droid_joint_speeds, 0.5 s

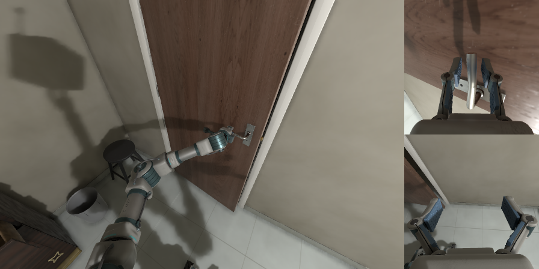R joints -31 67 88 139 -96 82 27, 360 -452 1133, 87 -1 -49, -1 -100 1, 96. L joints 83 30 -65 86 -151 65 138, 759 152 1019, 89 -4 -46, 46 -10 88, 34. Torso joints 268. Base. Head 24 43. Camera 132 31 1577, 67 30 -68, 41 -91 0

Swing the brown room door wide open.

[0.00, 0.00, 0.00, 0.00, 0.00, 0.00, 0.00, 0.00, 0.00, 0.00, 0.00, 0.00, 0.00, 0.00, 0.00, 0.99, 0.000, 0.000, 0.000, 0.000, 0.00, 0.00]
